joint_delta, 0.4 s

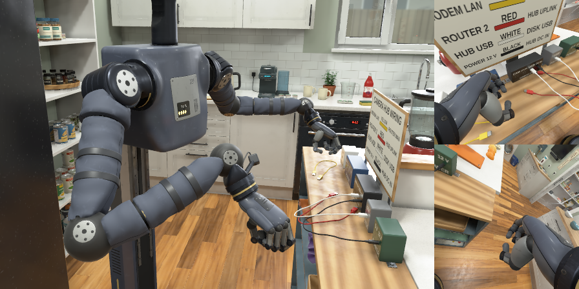R joints 21 38 -40 130 16 -92 51, 451 -164 138, 0 0 -100, 100 0 0, 4, tips 18 33 106, 18 61 108, 6 43 74, -10 40 66, -22 39 59. L joints -31 53 41 86 94 -62 -14, 378 574 128, 9 -45 -89, -98 -21 1, 10, tips 17 -29 106, 18 -65 108, 7 -44 74, -10 -41 66, -22 -40 59. Torso joints 874. Base. Camera 705 -844 607, -48 83 -30, 86 50 1

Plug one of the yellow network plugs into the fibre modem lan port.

R500500500500500500500499t501500500i499500501m500500500r500500500l500500499 L549528472391574408324501t500500500i499499500m500500500r500500500l500500500 B500500500
